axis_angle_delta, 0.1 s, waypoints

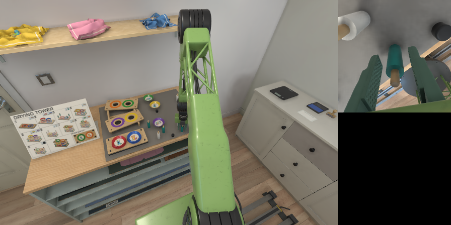R 660 -218 32, 0 0 -100, -50 -87 0, 40. Base. Camera 16 162 921, 66 -28 -69, -39 -92 0

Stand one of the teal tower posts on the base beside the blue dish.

position: 0.0 0.0 0.0; rotation: 0.56 -0.81 -0.18 0.2
base: 0.0 0.1 0.0
